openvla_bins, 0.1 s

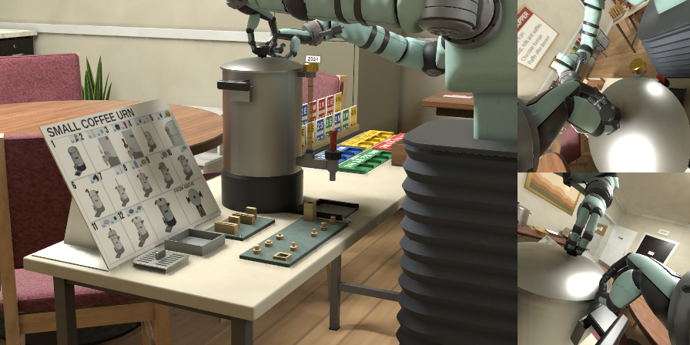R 37 -274 1987, -45 87 -21, -87 -48 -9, 0, tips 14 34 89, 16 42 91, 6 38 51. L 8 -293 1900, 1 97 24, -87 13 -48, 29, tips 15 -18 104, 20 -60 105, 6 -60 105. Base. Camera 548, 0 -97 -24

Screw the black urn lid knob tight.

128 128 128 128 128 128 0 128 131 126 129 125 126 128 128 129 128 128 128 128 128 128 94 128 128 128 129 127 128 128 128 128 128 128 128
